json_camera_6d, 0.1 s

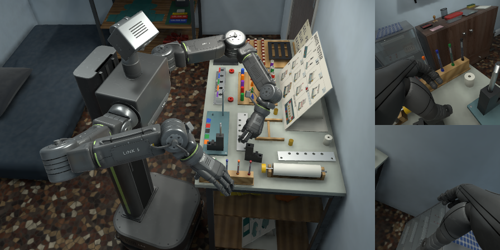R 72 158 948, 7 68 73, 93 22 -30, 81, tips 13 -10 103, 18 89 104, 3 90 105, -11 90 102, -24 88 86. L 224 41 1386, -37 55 74, 25 -71 65, 39, tips 13 -13 104, 20 -65 105, 5 -64 106, -8 -33 54, -18 -33 50. Base. Camera 1190, -7 -69 -72
{"right": {"position": [0.072, 0.158, 0.948], "rotation": [0.360, -0.696, 0.621, 0.930, 0.218, -0.296], "gripper": 0.081, "thumb": [0.013, -0.010, 0.103], "index": [0.018, 0.089, 0.104], "middle": [0.003, 0.090, 0.105], "ring": [-0.011, 0.090, 0.102], "little": [-0.024, 0.088, 0.086]}, "left": {"position": [0.224, 0.041, 1.386], "rotation": [-0.896, -0.426, -0.128, 0.246, -0.714, 0.655], "gripper": 0.039, "thumb": [0.013, -0.013, 0.104], "index": [0.020, -0.065, 0.105], "middle": [0.005, -0.064, 0.106], "ring": [-0.008, -0.033, 0.054], "little": [-0.018, -0.033, 0.050]}, "base": [0.000, 0.000, 0.000]}

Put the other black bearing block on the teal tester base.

{"right": {"position": [0.072, 0.158, 0.948], "rotation": [0.360, -0.696, 0.621, 0.930, 0.218, -0.295], "gripper": 0.081, "thumb": [0.013, -0.010, 0.103], "index": [0.018, 0.089, 0.104], "middle": [0.003, 0.090, 0.105], "ring": [-0.011, 0.090, 0.102], "little": [-0.024, 0.088, 0.086]}, "left": {"position": [0.256, 0.059, 1.386], "rotation": [-0.904, -0.421, -0.079, 0.275, -0.714, 0.644], "gripper": 0.039, "thumb": [0.013, -0.013, 0.104], "index": [0.020, -0.065, 0.105], "middle": [0.005, -0.064, 0.106], "ring": [-0.008, -0.033, 0.055], "little": [-0.018, -0.033, 0.050]}, "base": [0.000, 0.000, 0.000]}
